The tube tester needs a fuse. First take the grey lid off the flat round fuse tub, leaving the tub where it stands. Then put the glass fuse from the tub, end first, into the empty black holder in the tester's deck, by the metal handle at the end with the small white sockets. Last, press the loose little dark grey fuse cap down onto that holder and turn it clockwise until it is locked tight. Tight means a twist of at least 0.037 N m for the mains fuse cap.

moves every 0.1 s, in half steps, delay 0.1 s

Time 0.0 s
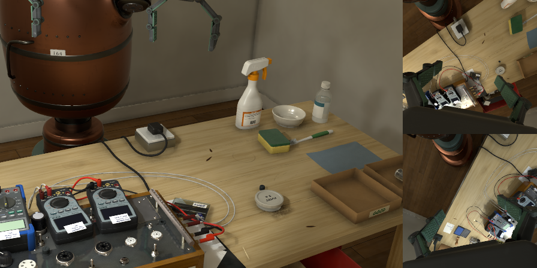C528 R394620592500600500597500475138e321576634 L496626604500600500597500475138e409566624

hold
R500504500 L500504500
R500514500e499524491 L500514500e500514496
R498530499e498546484 L500528500e499528493
R499548497e496568479 L499546497e497546488
R499562497e493580475 L499560497e496558483
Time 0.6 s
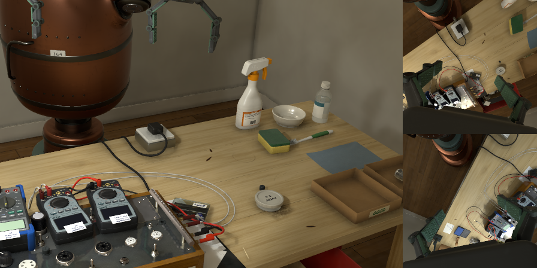C528 R394622592500600500597500475138e320578633 L496627604500600500597500475138e409567623

R499572497e492584473 L499570497e495566481
R500572500e492584473 L500572500e496566479
R500568500502500501500e493578475 L500568500e495556485
R500560500e495572476 L500560500502500501500e498546490
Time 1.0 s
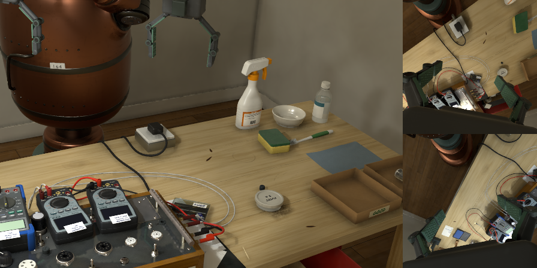C528 R393632592500600500597500475138e319591629 L496637603500600500597500475138e409576621

R500560500e495572476 L500560500e497544492
R500560500e493574475 L500560500e498548490
R500564500e491576475 L500564500e495556485
R500564500e492578473 L498564499e495554487
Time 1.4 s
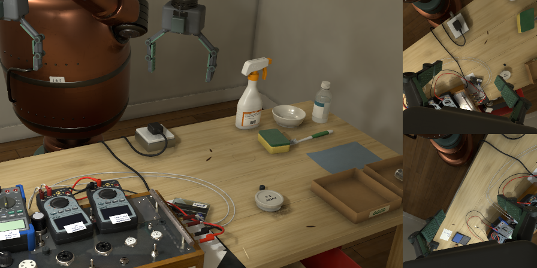C528 R393642591500600501597500475138e318602626 L496647603500600501597500475138e408584619

R500562500e492578473 L499562502e496548490
R499558502e494574474 L499558502e497544492
R499560502500500500500e492576473 L501560503e497548488
R501556503e495574472 L501558503e497550486
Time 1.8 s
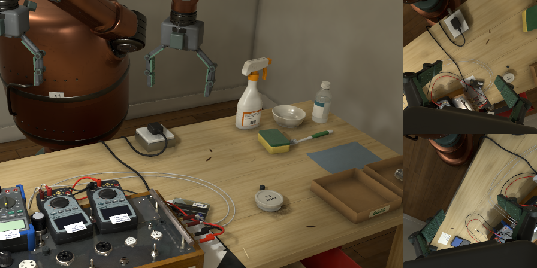C528 R393652591500600501597500475138e317614622 L496657603500600501597500475138e408591617

R501548503e497570471 L501550503e498540495
R500534504e499556476 L500534504498500499500e499524502
R502516505498500499500e502534486 Le500510506
hold
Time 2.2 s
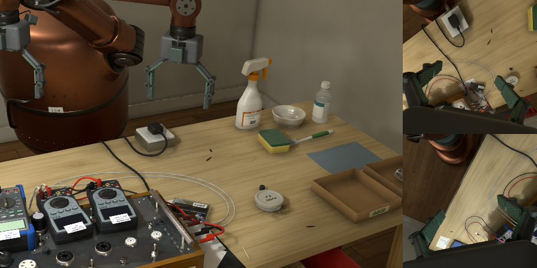C528 R393660591500600501597500475138e316624618 L496665603500600501597500475138e408598616

hold
hold
hold
hold
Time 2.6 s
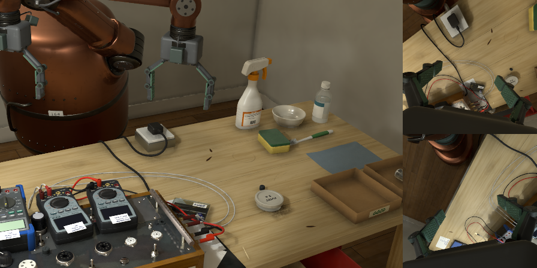C528 R394660592500600500597500475138e317626617 L496665604500600500597500475138e408598616

R499500502
L502502501500500500460
R506504500502506496500 L510504496500500500460
R517508501503514493460e497494503 L524508489500500500460
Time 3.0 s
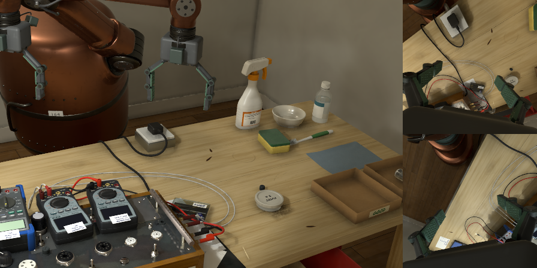C528 R394660592500600500597500475138e317626617 L496666604500600500597500475136e408598616

R535516500504526484460e491490507 L548512475500500500460e548498468
R550524499506538476460e487496505 L573520461e572496457
R566530498509550469460e483516499 L596526447e595498445
R577536498510560461465e482536492 L610530440e612504441
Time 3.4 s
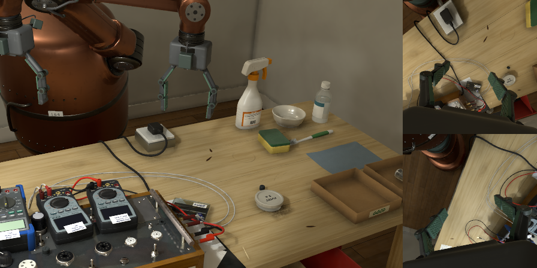C528 R399663592508600501592493462123e316625617 L504667600500600500597500475104e413598612

R586540497512564457500e481548490 L619534433e619512439
R588540496512568455500 L625536431e622518443
R590540497512568455500 L626536432e627524447
R590538497512568455500 L624540433e626528453
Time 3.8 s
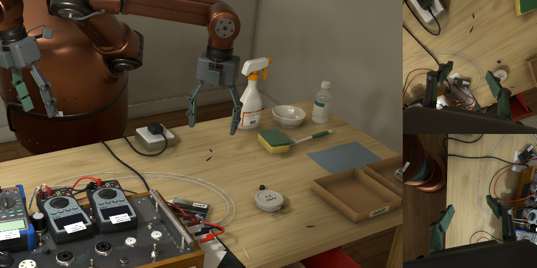C528 R412669591529596500571478433092e313631616 L521673589499600501597501475093e431599603

R590540497511568455500 L621548434e622536458
R590540497511566455500 L618558437e622542463
R597538497511562455500 L615570438e616550466
R603534498512556455500 L610576440e612554471
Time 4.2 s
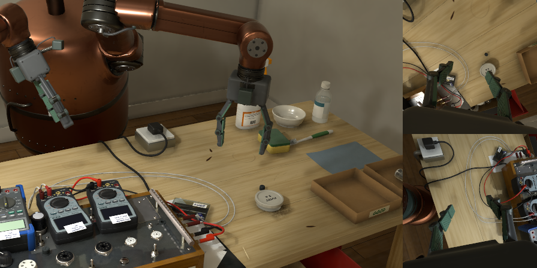C528 R425675590549587490537470412092e311638615 L540680579499600501597501475093e450604596

R616532497514546456500 L601576445
R625528496514538456500 L587570452
R636526497512528455500 L568554463
R643522495512522455500 L546538474
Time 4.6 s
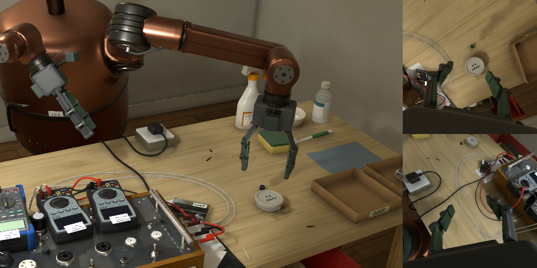C528 R443680589563575482507471404092e314644613 L555691571499600501597501475093e467612591

R648522495511518455500 L528520486
R649520496511516455500 L512510492
R649522496510514456500
R649520496510514456500
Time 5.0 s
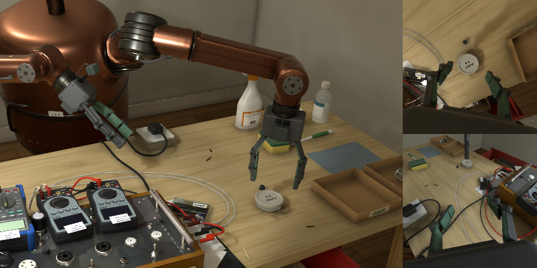C528 R465684588577560479491478403092e326653609 L559695568500600500597500475093e473617590

R649520496510514456500 L499500502500500500500
R649520496512516457500
R649520496512516457500 L499498502
R647520497512516457500
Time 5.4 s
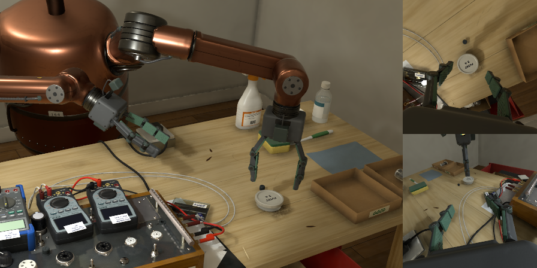C528 R488687587587544476480487403092e342663608 L559695568500600500597500475093e473617590

R636520497509516458500
R621516497508514464500
R592512498505512472500
R564508497504508480500
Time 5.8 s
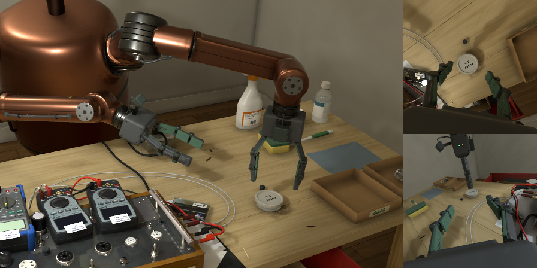C528 R508690586592527472471497404092e359676612 L559695568500600500597500475093e473617590

R538506498
hold
hold
hold
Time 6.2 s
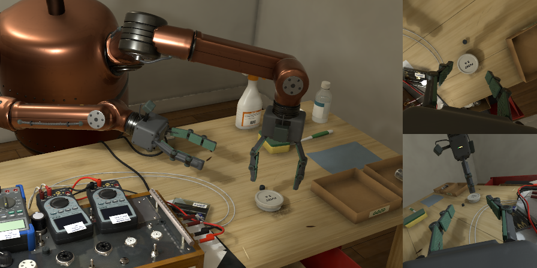C528 R515691585593521470469500405092e366682615 L559695568500600500597500475093e473617590

hold
hold
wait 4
L497504503
L495514502
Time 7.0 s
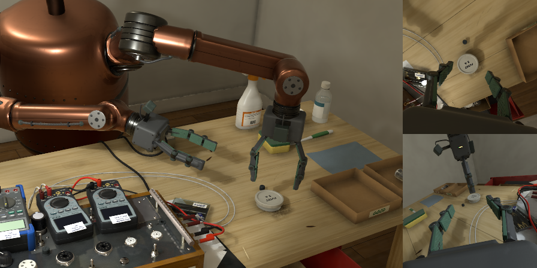C528 R515691585593521469469500405092e367682615 L559695568500600500597500475093e473617590

L490528502
L488540502
L490544502
L492544503
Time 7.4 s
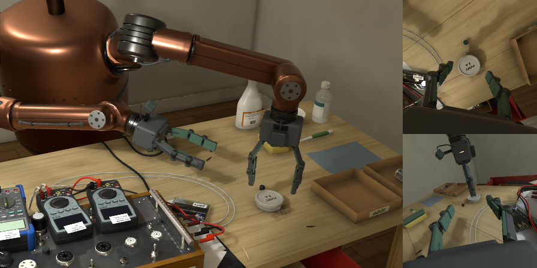C528 R515691585593521469469500405092e367682615 L558700568500600500597500475093e473618589

L495538502
L497532501
L499520502
hold
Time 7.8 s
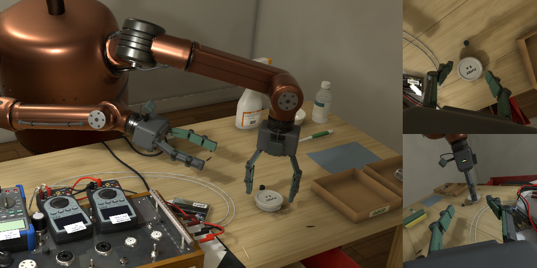C528 R515691585593521469469500405092e367682615 L558706569500600500597500475093e472620588

L499504502
hold
L498500499500500500460
L500498500500500500460
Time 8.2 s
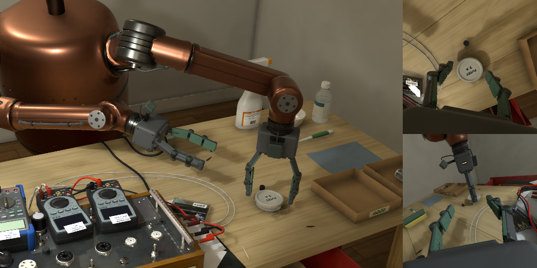C528 R515691585593521469469500405092e367682615 L558707569500600500597500475093e472621588

L500498500500500500460
L499498502500500500460
L499498502500500500460
L497498501500500500490
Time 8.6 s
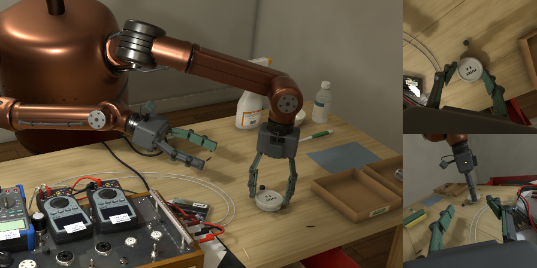C528 R515691585593521469469500405092e367682615 L558707569500600500597500475073e472621588

L497498501500500500490
L498498499500500500490
hold
L500498500
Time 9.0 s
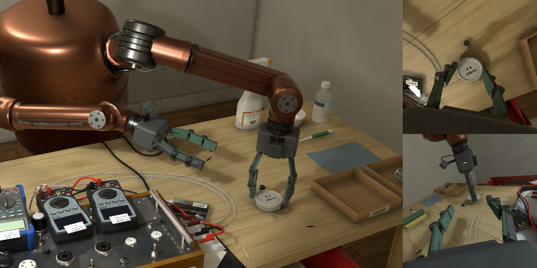C528 R515691585593521469469500405092e367682615 L557707569500600500597500475073e472621588

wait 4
L499496502
L499492502
L497486501
L495480502e495484507
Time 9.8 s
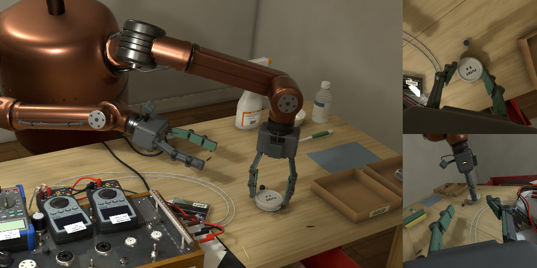C528 R515691585593521469469500405092e367682615 L558706569500600500597500475073e472621588

L490472504
R500498500 L484468506
R503498499 L477462512
R505500498 L469458513
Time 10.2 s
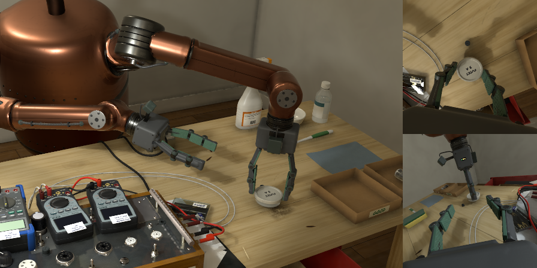C528 R515691585593521469469500405092e367682615 L557703569500600500597500475073e471619589

R510502498 L460454518
R514504497 L450454520
R519506495 L442454523
R523506492e524482506 L437458526
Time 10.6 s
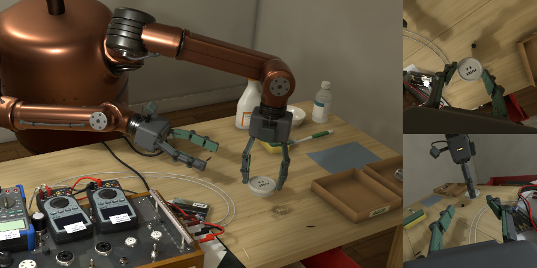C528 R516691585593521469469500405092e368682616 L551697571500600500597500475073e465614590

R523508492e526480506 L436458527
R523508492e526480506 L436462527
R520506493 L442464525
R518506494 L447468523
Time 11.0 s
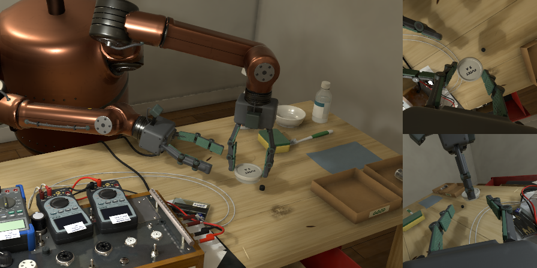C528 R520693584593521470469500405092e372679617 L542690575500600500597500475073e455609592

R513504495 L455474518
R510502498 L463478517
L473484513
L482488507
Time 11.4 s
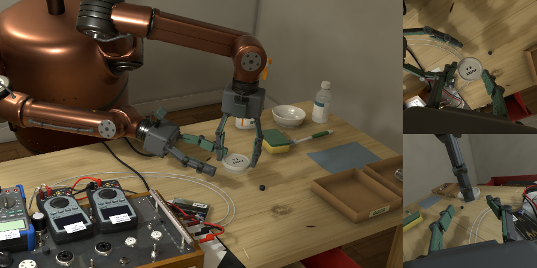C528 R522694583593521470469500405092e375677617 L535686578500600500597500475073e447607594

L490492504
hold
L497498503
hold
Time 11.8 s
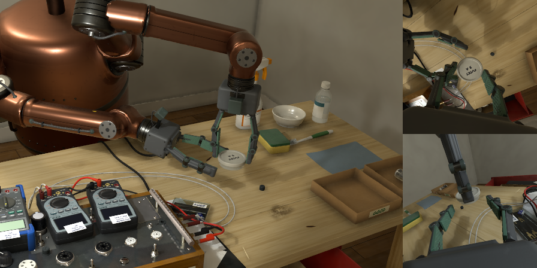C528 R523694582593521469469500405092e375677617 L532685579500600500597500475073e445606595

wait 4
R499498502
hold
hold
hold
R504498500
R512500498
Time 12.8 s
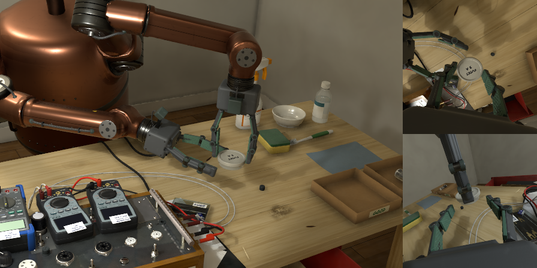C528 R523694583593521469469500405092e375677618 L532685579500600500597500475073e445606595

R524500495
R531500494
R532500492e539472514
R525498491e531482513 Le501494503
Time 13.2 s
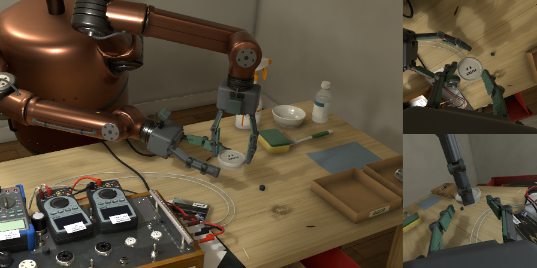C528 R525694582593521470469500405092e378674619 L532685579500600500597500475073e445606595

Re520490509
hold
R503498499
R501500498
